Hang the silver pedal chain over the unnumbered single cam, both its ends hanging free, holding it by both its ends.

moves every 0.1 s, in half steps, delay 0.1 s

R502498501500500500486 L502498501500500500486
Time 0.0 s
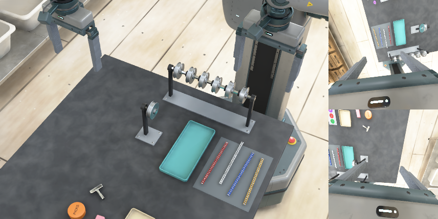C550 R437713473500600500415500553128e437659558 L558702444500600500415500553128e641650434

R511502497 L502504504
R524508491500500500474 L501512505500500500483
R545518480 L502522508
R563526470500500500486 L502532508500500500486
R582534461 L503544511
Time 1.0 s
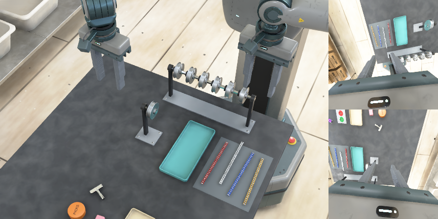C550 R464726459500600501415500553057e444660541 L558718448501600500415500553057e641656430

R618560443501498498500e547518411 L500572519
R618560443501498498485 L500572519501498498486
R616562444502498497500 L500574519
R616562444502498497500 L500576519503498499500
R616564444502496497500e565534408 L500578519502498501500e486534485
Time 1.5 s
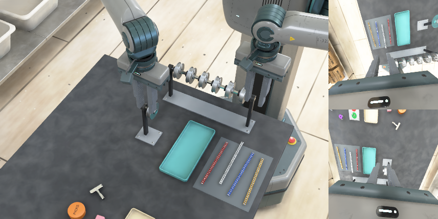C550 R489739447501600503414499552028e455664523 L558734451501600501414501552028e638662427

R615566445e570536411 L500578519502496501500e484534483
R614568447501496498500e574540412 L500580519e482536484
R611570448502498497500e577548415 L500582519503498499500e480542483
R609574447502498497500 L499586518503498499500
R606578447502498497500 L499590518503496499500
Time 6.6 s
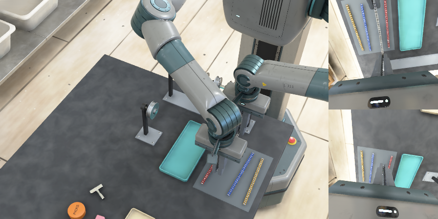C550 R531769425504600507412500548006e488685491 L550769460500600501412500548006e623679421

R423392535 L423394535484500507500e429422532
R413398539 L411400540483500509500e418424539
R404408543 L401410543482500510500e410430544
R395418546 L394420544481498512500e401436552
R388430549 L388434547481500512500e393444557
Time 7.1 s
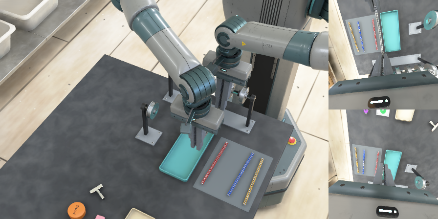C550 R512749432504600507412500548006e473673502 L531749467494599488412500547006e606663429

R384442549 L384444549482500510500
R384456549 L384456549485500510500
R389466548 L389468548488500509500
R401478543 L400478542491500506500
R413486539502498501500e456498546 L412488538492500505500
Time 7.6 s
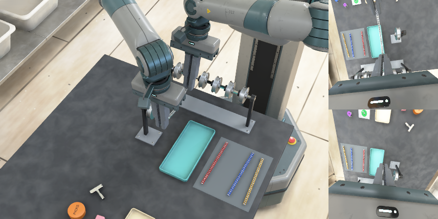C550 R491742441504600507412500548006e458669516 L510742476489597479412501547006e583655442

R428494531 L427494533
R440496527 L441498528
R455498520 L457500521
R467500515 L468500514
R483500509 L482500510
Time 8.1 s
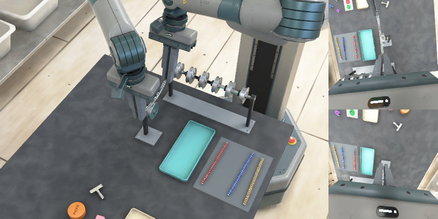C550 R477741447504600508412500547006e452669523 L496742482489597477412501547006e572657449

L492498505
R501498503
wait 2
R502498501
L504498500
R505498499 L507498500
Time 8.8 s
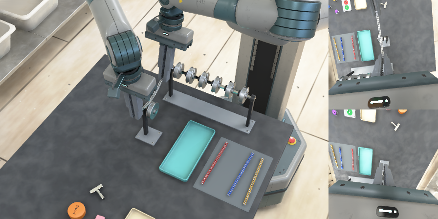C550 R477741447504600508412500547006e451669524 L495742482488597477412500547006e571657450

hold
hold
hold
hold
R503506499 L504508498499500502500e501502498
R505516499501502498500 L507516497
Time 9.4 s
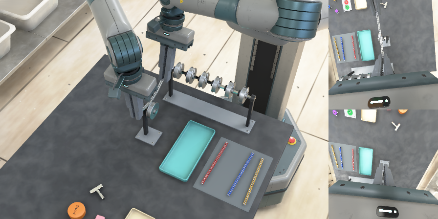C550 R477742447504600508412500547006e452669523 L496742482488597477412500547006e571657450

R504524500 L505524499496502502500
R504530500504502498500 L504530500496502502500
R503542502507500497500 L503542499493500503500
R503554502508500495500 L501556498492500505500
R506562509510500495500 L498566492491500506500
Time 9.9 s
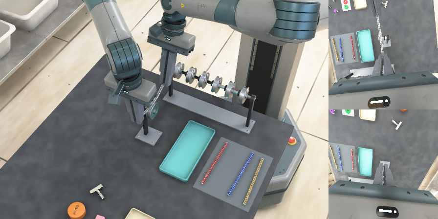C550 R477748446506599511412500548006e451674521 L496748481486596474412500548006e569659450

R512566519510500495500e501540479 L493570484489500507500
R517558526513500494500 L488560474486500508500
R522548534513500494500 L485550470486500508500
R520532533511500493500 L487534471489500507500e486516503
R516520528510500495500 L489520475491500506500
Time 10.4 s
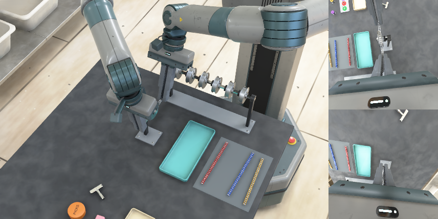C550 R480760451510598519412500548006e450681519 L494762477482592466412500548006e565665450

R510510518 L493508484
L498502492496500502500
hold
hold
hold
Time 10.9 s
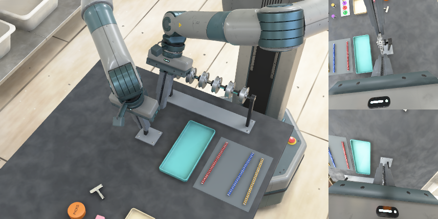C550 R481763454512597523412500548006e450682519 L492764474480591463412500547006e564665450

R504498500500500500520 L503498502500500500520
hold
hold
R502496501
L503496502
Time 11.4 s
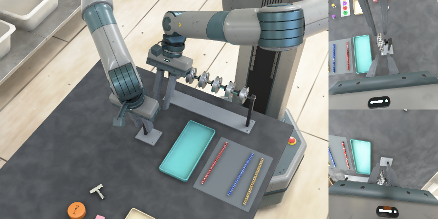C550 R481763454512597523412500548026e450682519 L492764474480591463412500547026e564665450

R498490496 L506490506
R495480490 L510480511
R489464487 L517466515
R486450485 L523452516
R480434486 L528434515
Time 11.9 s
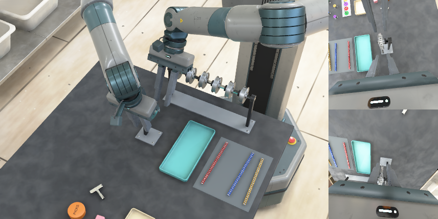C550 R479757451513597523412500548026e451681519 L495758476480591463412500548026e566662451

R477422488e516470493 L531422514
R474418493e515466498 L532416510
R474418496e514466499 L531418507
R477426500e513472498 L528426503
R478434501 L525434501
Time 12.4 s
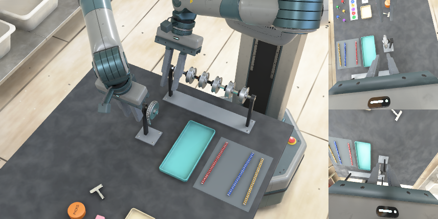C550 R473741450513597522412500548026e453673519 L501742478480591463412500548026e574651451

R485446502 L522446499
R489456503 L517458499
R493472503 L512474500
L506486501
hold
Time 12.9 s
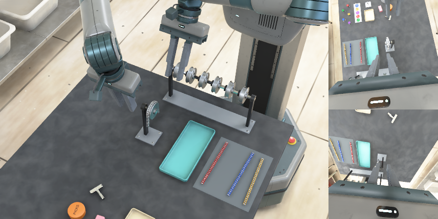C550 R471734450513597522412500548026e454670520 L503735478480591463412500548026e578647451

hold
hold
hold
hold
hold
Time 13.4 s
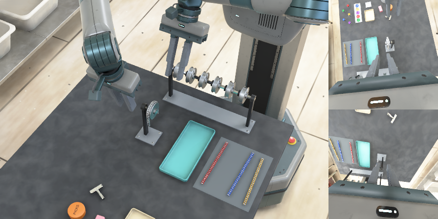C550 R471734450512597523412500548026e454670520 L503735478480591463412500548026e578647452

hold
hold
hold
hold
hold
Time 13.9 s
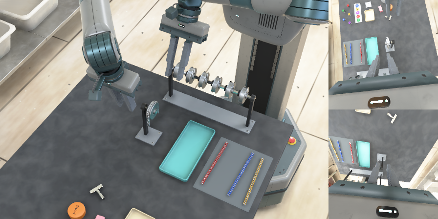C550 R471734450512597523412500548026e454670520 L503735478480591463412500548026e578647451

hold
hold
hold
hold
hold
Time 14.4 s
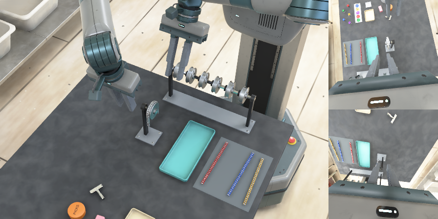C550 R471734450512597523412500548026e454670520 L503735478480591463412500548026e578647451

done
